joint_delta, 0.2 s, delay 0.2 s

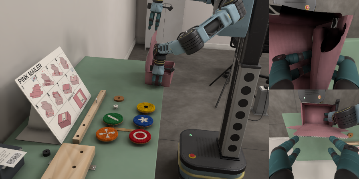R joints 92 12 -79 89 86 -100 -11, 457 21 1077, 9 0 -100, 3 100 0, 77, tips 19 -47 131, 19 47 131, -19 47 132, -19 -48 131. L joints 57 40 -95 99 56 -72 -25, 409 162 757, 4 6 -100, 2 100 6, 3, tips 19 9 108, 19 -9 108, -19 -12 108, -19 7 108. Torso joints 735. Base. Camera 358 1616 1432, 11 -89 -44, -99 -14 3

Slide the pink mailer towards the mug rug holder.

R441522450551428557557499t500500500i500500500m500500500 L497498498497495505502497t500488489i500518482m500517485r500483483 B500500500
